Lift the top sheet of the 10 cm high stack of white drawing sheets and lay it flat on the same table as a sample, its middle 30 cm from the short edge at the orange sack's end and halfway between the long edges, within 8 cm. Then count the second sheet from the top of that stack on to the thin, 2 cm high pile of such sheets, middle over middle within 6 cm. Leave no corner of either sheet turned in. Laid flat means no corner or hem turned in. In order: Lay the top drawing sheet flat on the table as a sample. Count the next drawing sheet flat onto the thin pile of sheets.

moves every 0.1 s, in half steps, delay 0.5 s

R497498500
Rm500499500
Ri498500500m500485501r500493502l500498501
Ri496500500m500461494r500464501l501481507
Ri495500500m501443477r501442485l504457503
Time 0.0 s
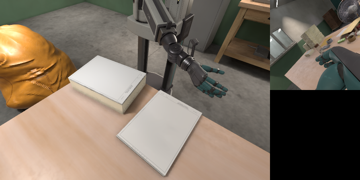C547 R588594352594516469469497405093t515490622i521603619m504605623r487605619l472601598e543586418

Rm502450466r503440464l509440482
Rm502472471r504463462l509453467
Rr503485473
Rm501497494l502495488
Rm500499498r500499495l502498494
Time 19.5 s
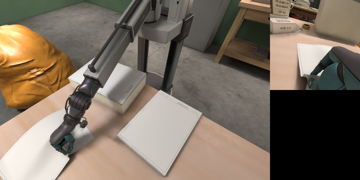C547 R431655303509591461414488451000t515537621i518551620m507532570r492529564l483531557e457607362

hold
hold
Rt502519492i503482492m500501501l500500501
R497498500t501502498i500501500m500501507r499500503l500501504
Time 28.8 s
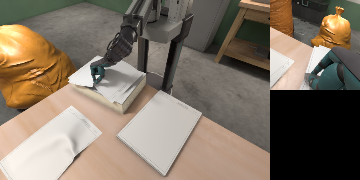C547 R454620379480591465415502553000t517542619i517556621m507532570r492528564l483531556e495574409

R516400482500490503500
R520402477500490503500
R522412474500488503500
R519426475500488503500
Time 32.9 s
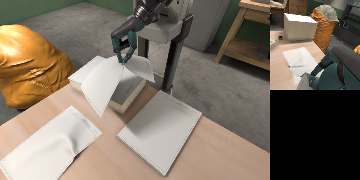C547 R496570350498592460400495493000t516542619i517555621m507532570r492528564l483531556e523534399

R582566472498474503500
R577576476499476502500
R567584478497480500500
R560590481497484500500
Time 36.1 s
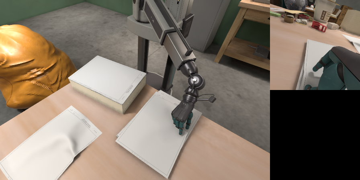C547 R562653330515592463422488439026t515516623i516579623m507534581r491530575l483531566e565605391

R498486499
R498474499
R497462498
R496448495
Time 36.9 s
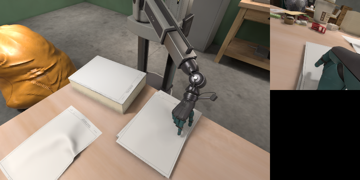C547 R562649330515592463422488439041t515507622i515588622m507536587r491531578l481532571e565602391

R478402476
R477414475
R477430477
R484460485
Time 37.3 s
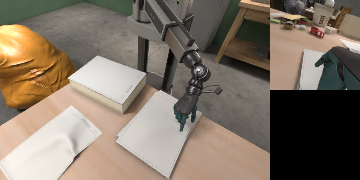C547 R561636329515592463422488439041t515507622i516588622m507536587r491531578l481532571e564591390

R492486494
hold
hold
hold
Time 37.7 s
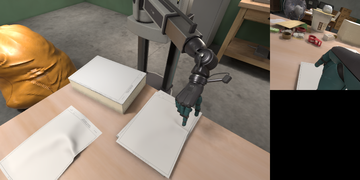C547 R558617324515592463422488439041t515507622i516588622m507536587r491531578l481532571e561574386

hold
hold
hold
hold
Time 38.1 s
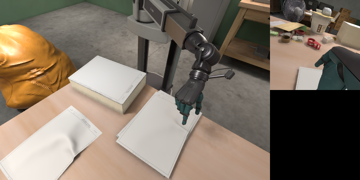C547 R556612322515592463422488439041t515507622i516588622m507536587r491531578l481532571e560570385

hold
hold
hold
hold
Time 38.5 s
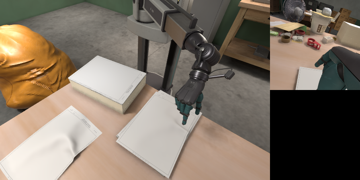C547 R556612322515592463422488439041t515507622i516588622m507536587r491531578l481532571e560570385

hold
hold
hold
hold
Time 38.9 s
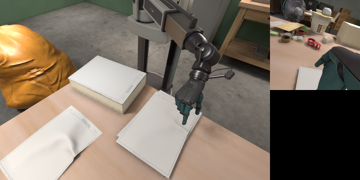C547 R556612322515592462422488439041t515507622i516588622m507536587r491531578l481532571e560570385

done
